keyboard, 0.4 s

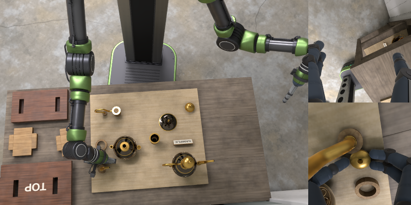R -206 1374 96, -1 100 -9, -99 0 11, 34, tips 0 -26 129, 12 25 130, -12 24 130. L 649 1226 420, 11 99 -6, -49 0 -87, 126, tips 0 75 145, 12 -74 147, -12 -74 147. Base. Camera 1388, 3 96 27, 100 -3 0

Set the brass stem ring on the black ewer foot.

R> x20 thumb 0 7 -4 index 0 -5 -2 middle 0 -5 -2
